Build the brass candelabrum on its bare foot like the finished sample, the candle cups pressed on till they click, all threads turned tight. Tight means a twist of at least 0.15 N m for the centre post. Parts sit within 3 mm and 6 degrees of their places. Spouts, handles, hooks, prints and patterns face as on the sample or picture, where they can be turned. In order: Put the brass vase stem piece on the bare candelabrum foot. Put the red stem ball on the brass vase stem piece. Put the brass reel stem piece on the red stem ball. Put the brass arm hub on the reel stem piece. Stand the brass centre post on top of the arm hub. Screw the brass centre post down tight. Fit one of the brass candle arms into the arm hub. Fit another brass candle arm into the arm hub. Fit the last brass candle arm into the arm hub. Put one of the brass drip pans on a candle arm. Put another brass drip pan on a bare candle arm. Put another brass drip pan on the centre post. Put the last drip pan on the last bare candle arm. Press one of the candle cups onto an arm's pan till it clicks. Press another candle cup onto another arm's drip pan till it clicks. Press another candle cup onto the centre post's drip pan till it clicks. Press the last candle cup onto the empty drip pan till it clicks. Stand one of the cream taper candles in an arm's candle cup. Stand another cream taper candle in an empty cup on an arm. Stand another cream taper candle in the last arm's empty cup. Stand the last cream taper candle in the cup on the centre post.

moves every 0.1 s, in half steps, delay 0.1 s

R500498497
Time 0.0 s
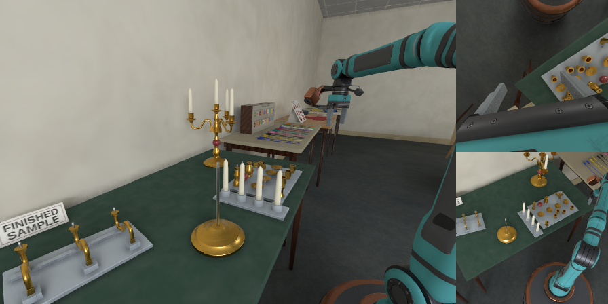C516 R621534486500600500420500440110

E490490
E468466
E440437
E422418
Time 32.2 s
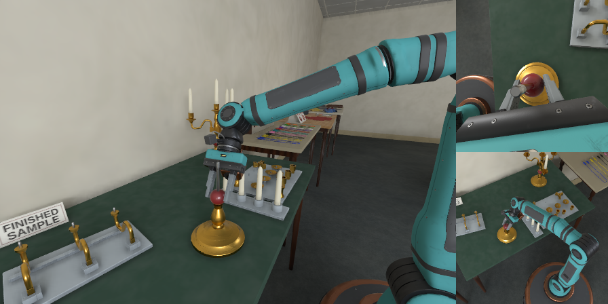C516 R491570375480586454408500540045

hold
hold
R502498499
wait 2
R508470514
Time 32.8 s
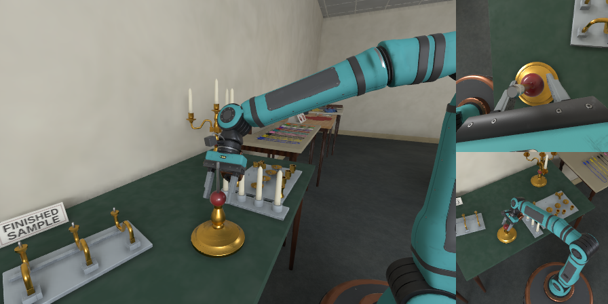C516 R491571376480586454408500540058

R521444532502500499500
R545426559507508497500
R571430578516516493500
R594444592524524489500
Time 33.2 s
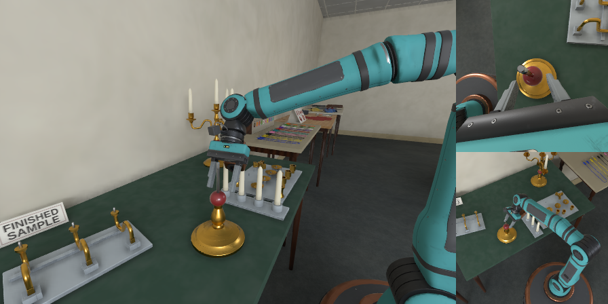C516 R495563381480587456409500542058

R605454598528528484488
R612462602531532482500
R614464603530534480500
R616470604529534479500
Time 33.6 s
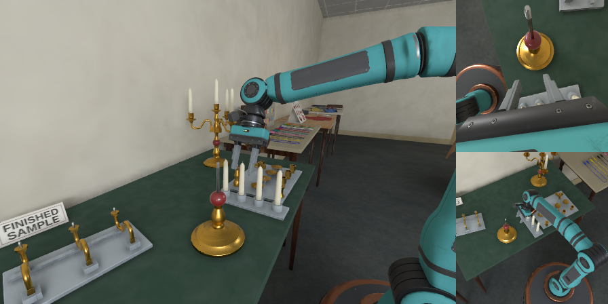C516 R511556397481594472417500556046

R617474603525534480500
R616488603519534482500
R614504599512534487500
R611526596504534496500
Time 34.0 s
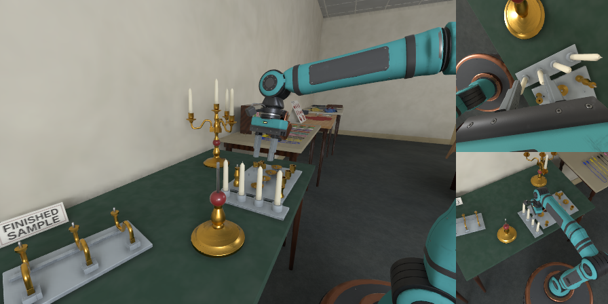C516 R529552414487598487429500570046

R604546591496532504500
R592568580488530516500
R580584569482528526500
R569596558478524533500
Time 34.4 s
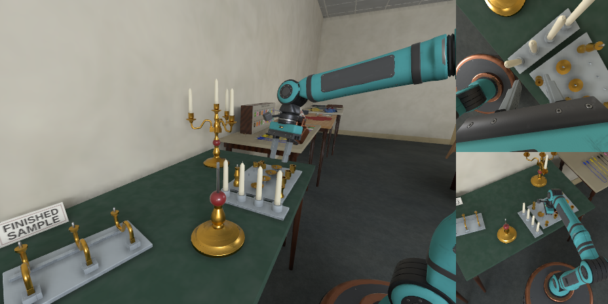C516 R545560429481597487443500582046

R557598551478522536500
R546586540482518533500
R534568529487514527500
R521542516492510518500
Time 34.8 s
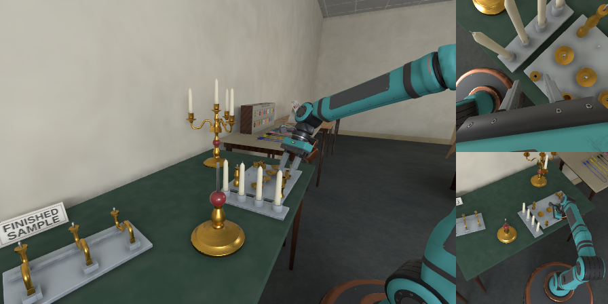C516 R554575437461589478453500588046

R511520508
hold
hold
hold
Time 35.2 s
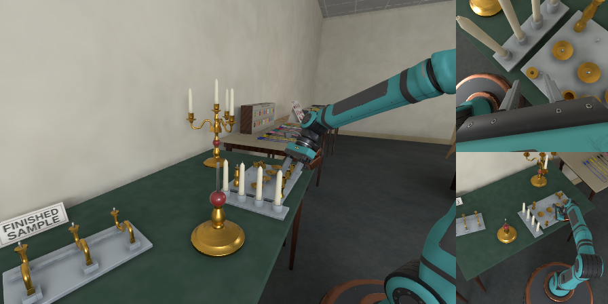C516 R556579439455586478456500590046

hold
hold
R499498497
hold
hold
R499498497
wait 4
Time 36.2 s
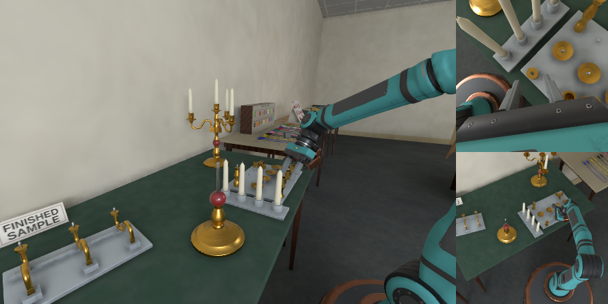C516 R556579438455586478456500590046

hold
R492518494
R483536489
R474552485
R471552486
R476546486
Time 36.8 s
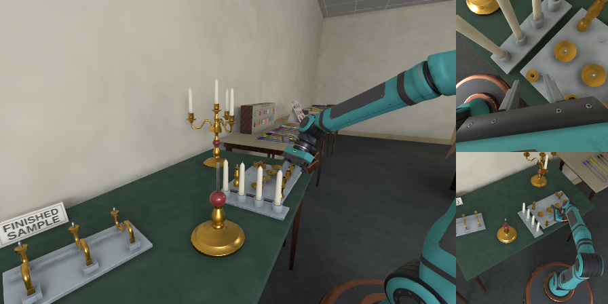C516 R554584437455586478456500590046

R481536488
R488520492
R496508496500498500500
hold
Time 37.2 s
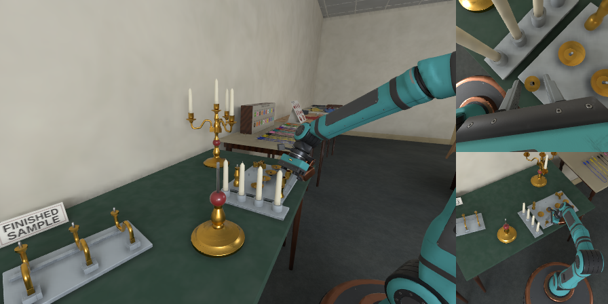C516 R550591435455586478456500590046

hold
hold
R501498498500500500460
R501498498500500500460
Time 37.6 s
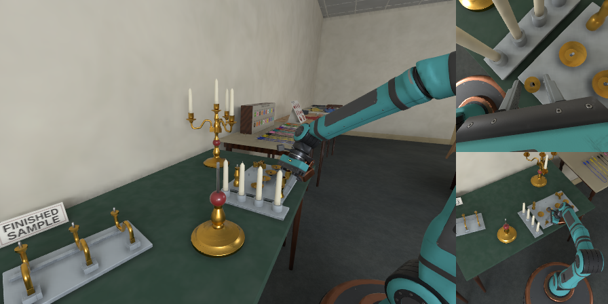C516 R550591435455586477455500589046

R501498498500500500467
hold
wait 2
R500474500
R499450497
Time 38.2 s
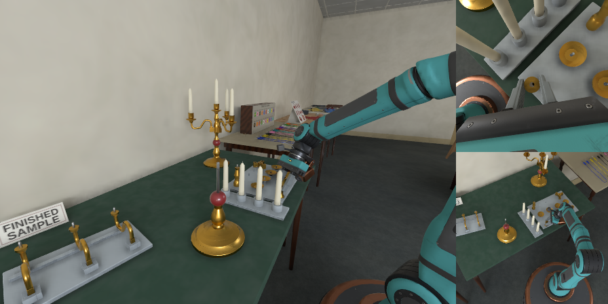C516 R550591435455586477455500589029

R495422493
R489408486
R477394475
R465384467
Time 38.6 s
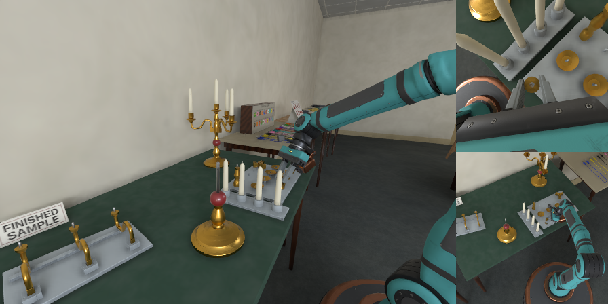C516 R549579434455587477455500589029

R459376457
R456374453
R452376449
R446382443
